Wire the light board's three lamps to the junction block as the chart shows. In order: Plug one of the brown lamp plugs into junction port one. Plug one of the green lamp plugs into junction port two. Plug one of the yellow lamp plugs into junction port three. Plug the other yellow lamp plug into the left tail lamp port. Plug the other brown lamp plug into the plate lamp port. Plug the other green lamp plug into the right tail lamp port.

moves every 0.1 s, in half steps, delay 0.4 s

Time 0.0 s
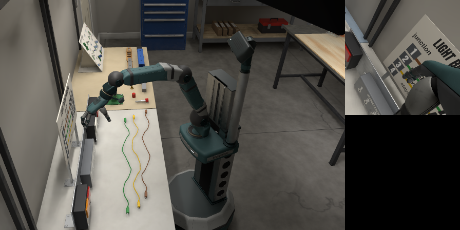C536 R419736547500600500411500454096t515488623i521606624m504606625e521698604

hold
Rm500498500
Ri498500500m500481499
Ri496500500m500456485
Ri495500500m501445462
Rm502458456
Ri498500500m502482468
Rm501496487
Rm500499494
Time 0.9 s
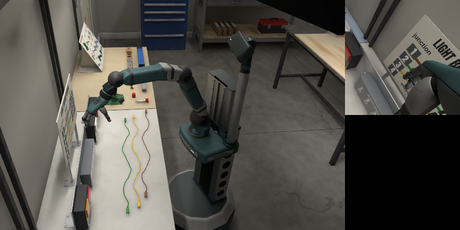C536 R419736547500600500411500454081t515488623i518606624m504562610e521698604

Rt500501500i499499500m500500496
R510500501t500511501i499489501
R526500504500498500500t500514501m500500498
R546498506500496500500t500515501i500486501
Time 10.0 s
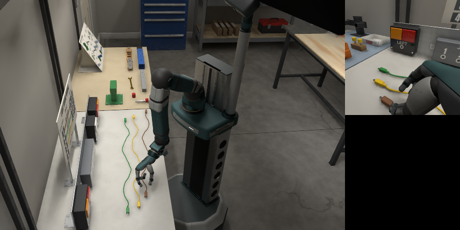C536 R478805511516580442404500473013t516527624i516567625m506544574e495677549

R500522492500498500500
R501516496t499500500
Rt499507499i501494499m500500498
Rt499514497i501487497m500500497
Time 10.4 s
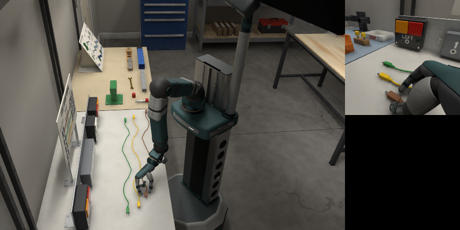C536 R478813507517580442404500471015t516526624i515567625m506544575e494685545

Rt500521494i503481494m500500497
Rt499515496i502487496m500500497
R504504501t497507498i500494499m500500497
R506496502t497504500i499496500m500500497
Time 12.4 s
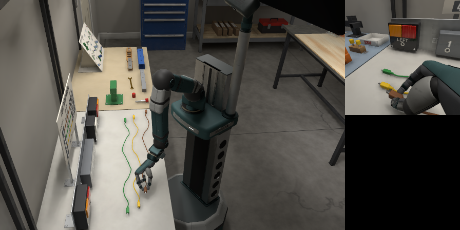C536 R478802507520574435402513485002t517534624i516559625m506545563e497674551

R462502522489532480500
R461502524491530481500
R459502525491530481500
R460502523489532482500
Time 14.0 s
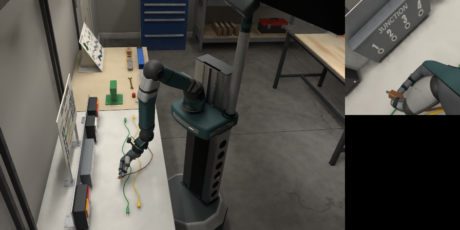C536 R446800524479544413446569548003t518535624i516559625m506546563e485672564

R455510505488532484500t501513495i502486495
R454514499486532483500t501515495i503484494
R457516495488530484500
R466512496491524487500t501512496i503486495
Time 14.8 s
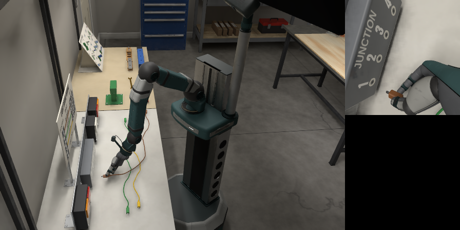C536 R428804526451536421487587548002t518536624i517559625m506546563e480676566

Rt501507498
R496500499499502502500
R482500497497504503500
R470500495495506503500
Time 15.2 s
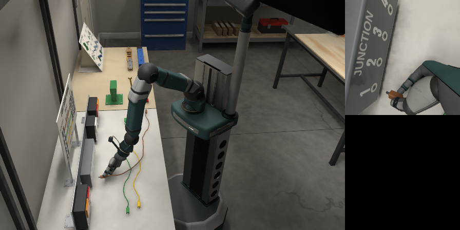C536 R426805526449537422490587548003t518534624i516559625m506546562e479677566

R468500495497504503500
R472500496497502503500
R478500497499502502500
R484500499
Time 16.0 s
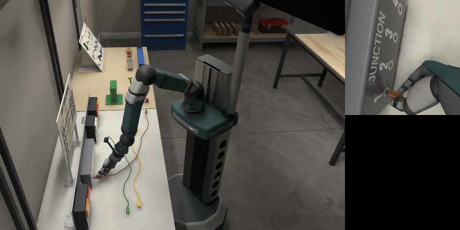C536 R418805525445533423490588546003t518535624i516559625m506546562e477680566

Rt502516494i503483493
R496498499502500499500t503525489i505475488m500499501
R496498499502498499500t503527488i505473486
R490496497502498499500t503528488i505473487
R485496495
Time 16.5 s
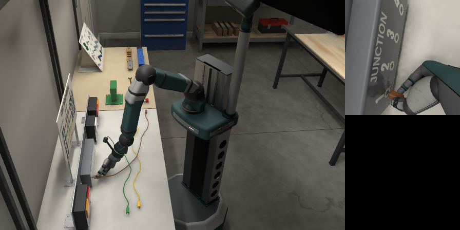C536 R418805525445533423490588546002t517535624i516559625m506546562e477680566

R481496494i505473486m500501500
R479496494499500502500i505472486
R476494491
R474494490499500502500
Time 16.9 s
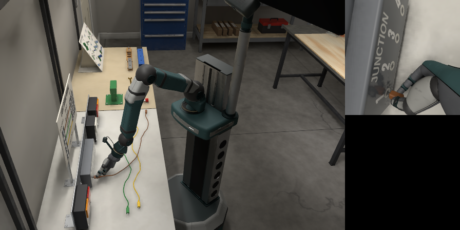C536 R417805525446535424491588547000t518536624i516558625m507544563e477679567

Rt502527488i505472487
hold
hold
R489498495499498504500
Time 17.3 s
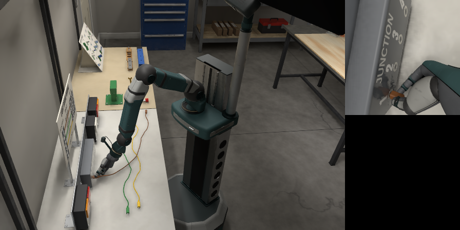C536 R415805525446536424491587548000t516537624i516559625m507545563e476680567

R497500497498498506500
R502502499498498506500
R506502500498498506500
R506502502
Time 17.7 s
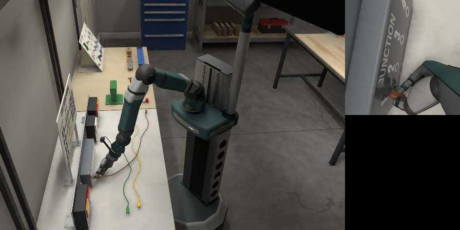C536 R415804525446536424491587548000t514538623i516560625m507545563e476680567

R504500501
hold
hold
R500500500
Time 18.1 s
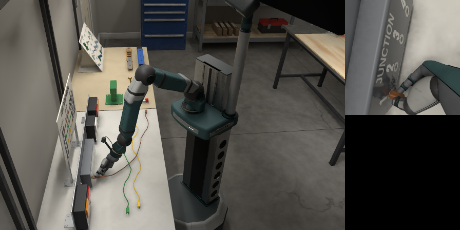C536 R416805525446534423487587547000t516537624i517560625m507545563e476680567

R496500499t501521491i503478490
R496500499t500507498i501492498
R494500498t500499500i500501500
R496500499t501497500i501503500
R499500498t501496500i500505500
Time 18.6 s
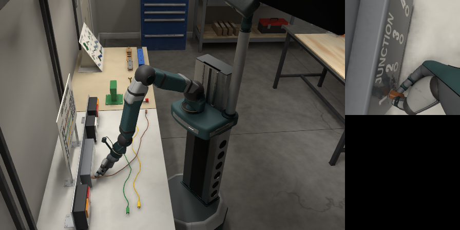C536 R416805525446534423487587547001t516537624i517560625m507545563e476680567

Rt500488500i499511500m500499505
Ri499509500m500500506
Ri499505500m500500506
Ri499500500m500500505
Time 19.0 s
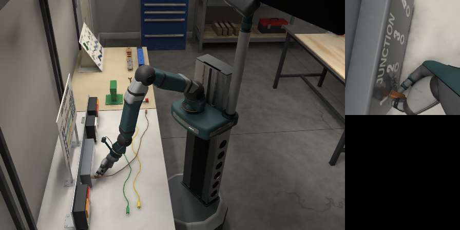C536 R415805525446533423487587547005t516534624i517563625m507545563e476680567

R503498503m500499504
R516492517m500500502
R529482528503496503500m500500502
R539472522508486509500
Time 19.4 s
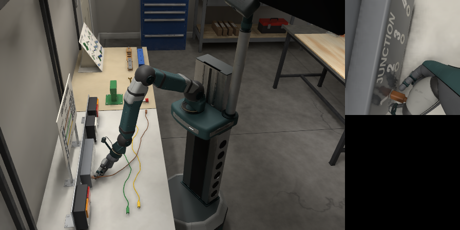C536 R415805525446533423487587547020t515523624i516571626m507545570e476680567

R541464510513476512500
R538462499514472515500m500499501
R535464494516470517500
R535470490516468517500
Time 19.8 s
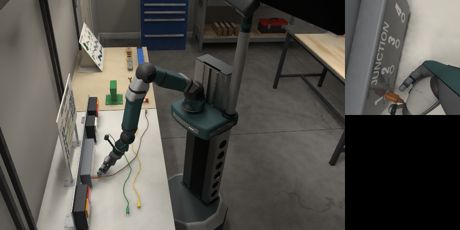C536 R421801529449534421482586549020t515523624i515570626m507544573e478676569

R532478485516468517500
R531484480514470517500
R528490475514470517500
R530496471514468517500
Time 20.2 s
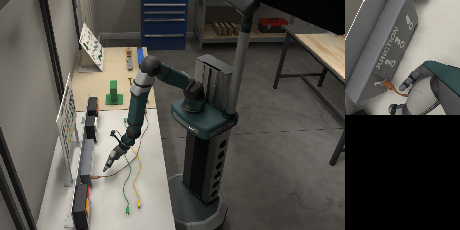C536 R429794528463539416461576552019t515523624i515570626m507543574e483669570

R528500469514468517500
R527504466514468517500
R526506464514468517500
R526510462514468517500
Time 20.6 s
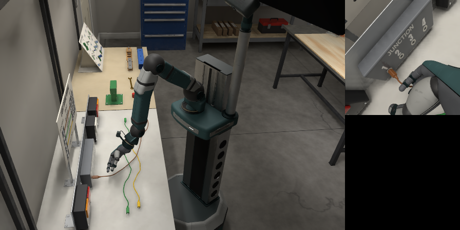C536 R436792523477544413441565548019t515523624i515570626m507543574e486667569

R524512461514468517500
R525512459513470519500
R525512459511470518500
R525512459513470519500
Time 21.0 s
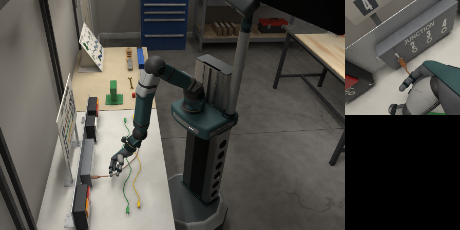C536 R442793516492552415423551539019t515523624i515570626m507543574e487669565

R524512461513468519500
R526512462513470519500
R527512460511470520500
R525512459511470520500
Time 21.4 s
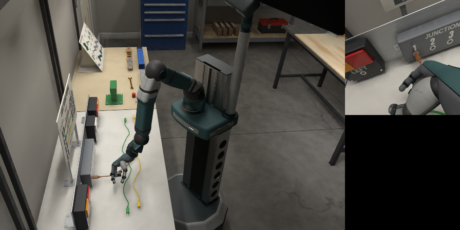C536 R447796508503560420410537524019t515523624i515570626m507543574e489672560

R527514460513470521500
R527514460513470521500
R526516462511470520500
R526516462511470520500
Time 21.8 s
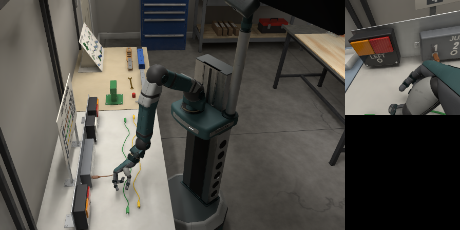C536 R452800500511568428403522505019t515523624i515570626m507543574e490675555

R524514463511472520500
R521512471507478517500
R515508479505484512500
R510504488
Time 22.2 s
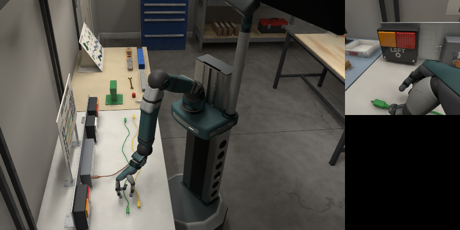C536 R457803492515576437401507485019t515523624i515570626m507543574e492678551

hold
R500500500
hold
R499502498t500504501i500496500
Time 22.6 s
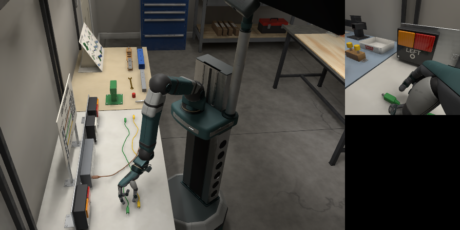C536 R461805487516581443404499473019t515523624i515570626m507543574e494681548

R495514488
R492528479500498500500t500504500
R494536477t500504499i501495499
R499532483500498500500t500501500i500499500
R500518492
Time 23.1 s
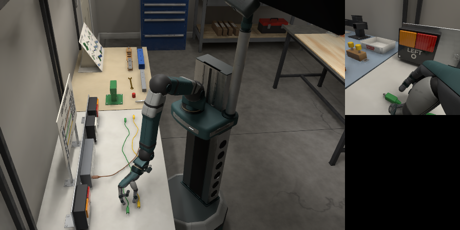C536 R460806486516580443404500473015t516525625i515568626m507543574e493682547

hold
R499502502
Rt499505500i500494500
hold
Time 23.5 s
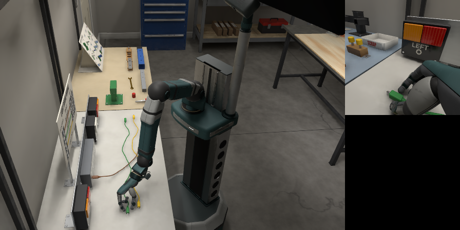C536 R460813482517580443404500472012t516528624i515565625m507543574e492688544

Rt499505500i500494500
Rt499505500i501494500
Rt499505500i501494500
Rt499502499i501497499
Rt499506498i501494498
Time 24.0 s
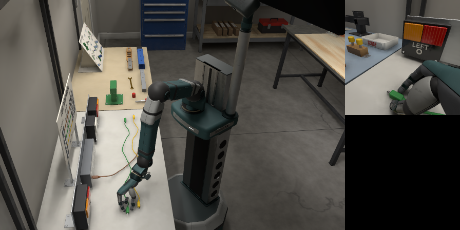C536 R460813482517580443404500472006t516531625i515561626m507543574e492688544

Rt500511496i502489496m500500497
Rt500515495i502486495
Rm500500497
Ri502486495m500500497
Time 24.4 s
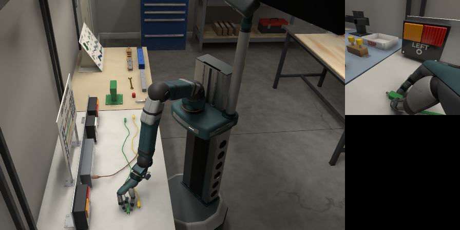C536 R460813482517580443404500472003t517533625i516559626m507543574e492688544

Rm500500497
Rm500500497
R500498500t500515495i502484494m500500497
R500480500499502498500t501518494i503481493m500500497
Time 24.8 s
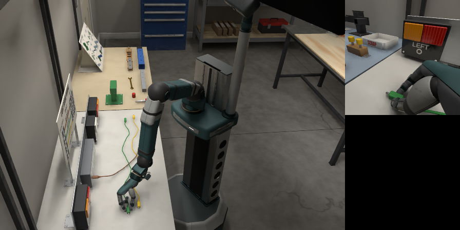C536 R460813482517580443404500472001t517534624i516558626m507544570e492688544

R499458502496506493500t501515495i502484494m500500497
R496444507494514484500t501510497i501489496m500500497
R494446513492522477500t501508498i500491497
R488462526491526474500t501509497i501490496m500501498
R484478539492530477500t501509498i501491497
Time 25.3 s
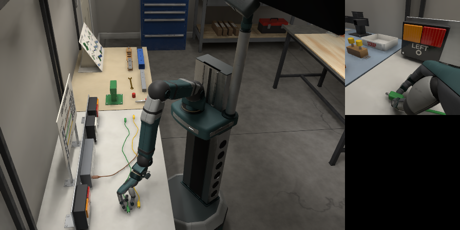C536 R460808483517579442404501474001t516534624i518558626m507544566e493684545

R479492550492530477500t502509498
R477498554492530479500
R477502556492532479500
R475502555492532479500
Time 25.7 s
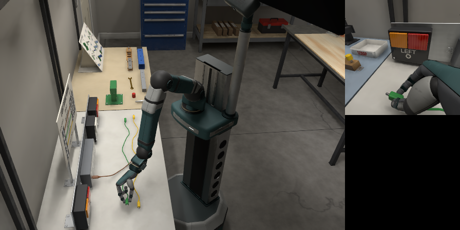C536 R458800488518572434402517492002t515534624i516558626m507544563e494676551

R474502557491532481500
R476502558491532481500
R479502556491532481500
R476502558493532481500
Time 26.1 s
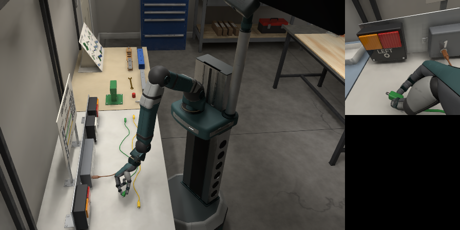C536 R453799499513565425406533513003t516534625i516558626m507545563e491674556

R476502558493532483500
R477502556491534483500
R479502554491534483500
R479502554491534483500
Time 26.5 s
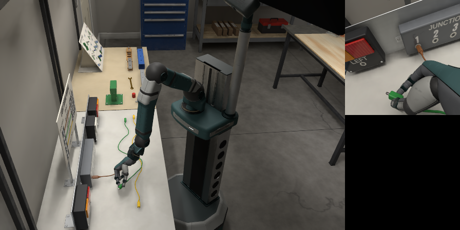C536 R448800510503559419417547531003t516534625i516558626m507545563e488672560

R477502554490534484500
R477502556490534484500
R477502554492534485500
R478502552492534485500
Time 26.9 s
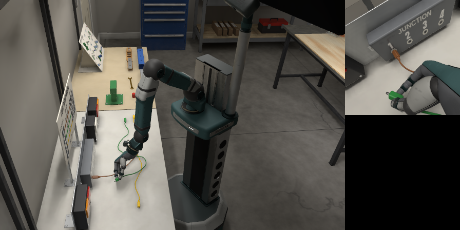C536 R443800522489554416434559546003t516534625i516558626m507545563e485671565

R475502549490534484500
R472504544490534484500t501510497i502490497
R468508536490534484500
R462510528490534486500t501512496i502488496
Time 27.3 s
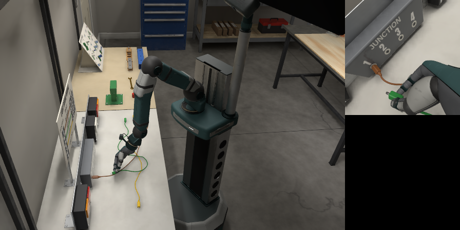C536 R438800533474549417454569556003t516534625i516558626m507545563e483669570

R454514515490532486500t502513496i502486495
R446516505490532484500t501515495i502484494
R452514498491526487500t502516494i503482493
R466512496494518492500t502518493i504481492
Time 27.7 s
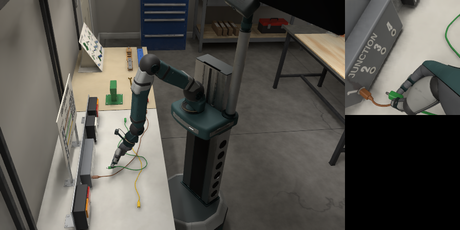C536 R431801540459547422477578558002t516534625i516558626m507545563e480670574

R482506499t502515495i503484494
Rt501509497i501489496
R499498502500500500500t501508498i499491497
hold
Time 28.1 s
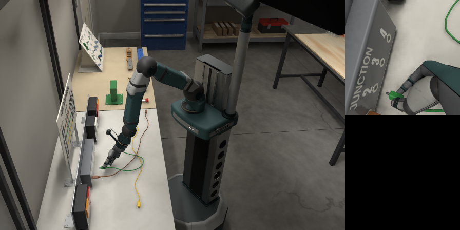C536 R422804540449546427495583556001t517535624i517558626m507545563e477674574

hold
R498500499
R488498498501502496500
R478498496502504494500
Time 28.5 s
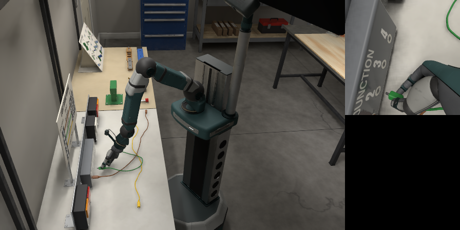C536 R421804541448546428496583556003t516534624i516558626m507545563e476674574

R478498496502502494500
R482500497
R486500498
R488498498500500500500
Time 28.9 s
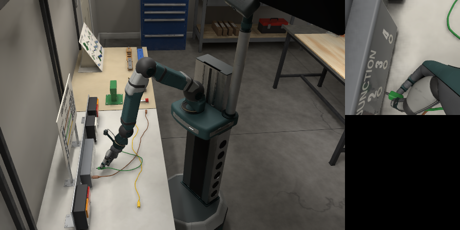C536 R419804540448547429498583556002t516534625i516558626m507545563e476674574

hold
Rt503511497i501489496
R496500499t504512496i502487495
Rt504514496i503485495
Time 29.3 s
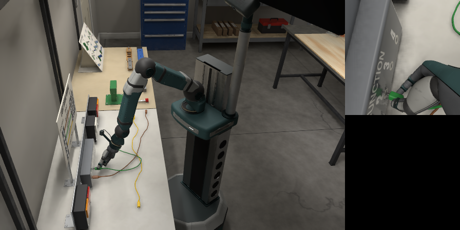C536 R416804540448549429500582557002t515534624i516558626m507545563e476675574

Rt504519493i503481492
R496500499501498502500t505528488i505473487
R494500498501496502500t505530486i506471485
R488498498502496501500i506470485
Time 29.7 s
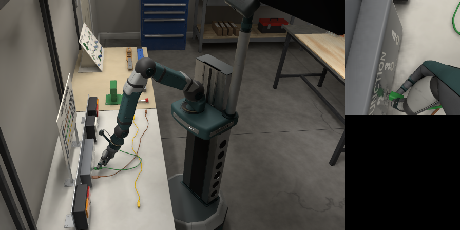C536 R416804540448549430500582557002t516534624i516558626m507545563e476675574

R481498494
R473496492
R471496491499500502500
R475496492
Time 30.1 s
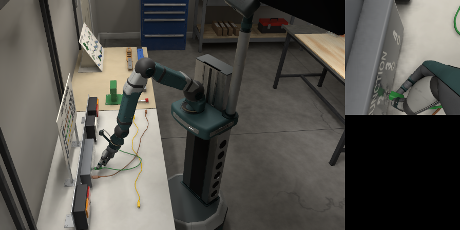C536 R415804540450549429498581558001t516535624i516558626m507545563e475675575

Rt504528488i506468484
hold
hold
R489498495499498504500
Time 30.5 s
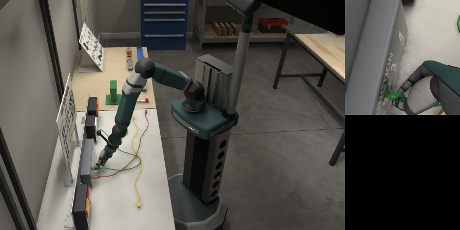C536 R413804540450550429498581559000t514537623i516559626m507545563e475675575

R497500497498498506500
R502502501498498506500
R504502501498496506500
R504502501
hold
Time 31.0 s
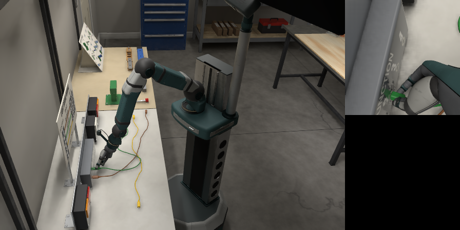C536 R413804540450549429497581558000t514537623i516559626m507545563e475675575

R502500501500500500500
hold
hold
R498500499
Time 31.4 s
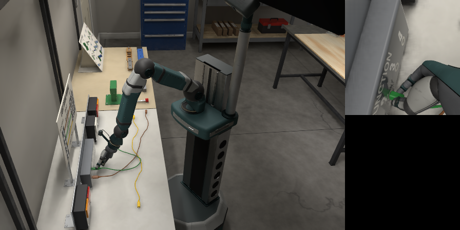C536 R414804540450548428494581558000t515536624i516558626m507545563e475676575

R496500499t502522491i504476489
R494500498t500508497i501491497
R494500498t500499500i500501500
Rt501497500i501503500
R498500499t501495500i500505500
Rt501487500i500512499m500499505
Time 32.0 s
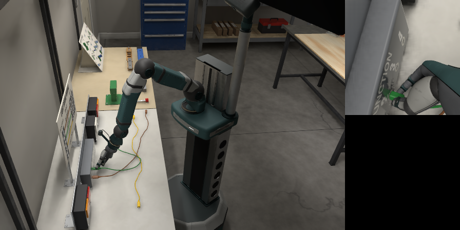C536 R413804540450548428494581558001t514536624i516559626m507545563e475676575

Rt500489500m500499504
Rt500493500i499506499m499499509
hold
R503498503i499499500m500500506
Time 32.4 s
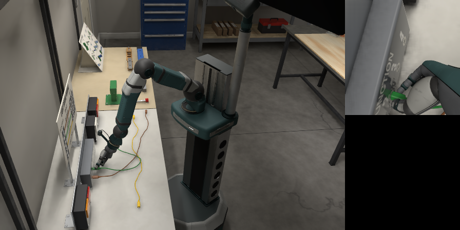C536 R413804540450548428494581558010t515530624i516565626m507544564e474676575

R516490515i500499500
R530478526501498502500
R542464521504486507500
R548458508509474511500
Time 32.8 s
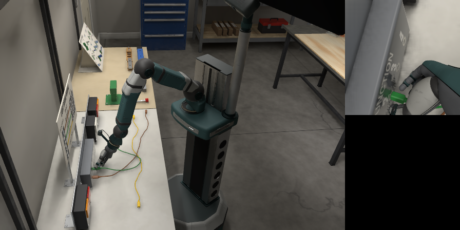C536 R413804540450548428494581558019t515523624i515572625m506543572e475676575

R547458496510468514500
R547464491512466516500
R544472484512466516500
R543482475510466516500
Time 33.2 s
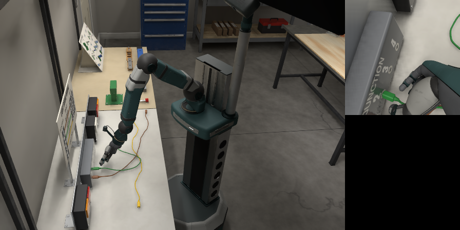C536 R422798544454548425485578560019t515523624i515571625m507543574e480668578

R538490470510466516500
R537496467510466516500
R538502464510466516500
R537506461510466516500
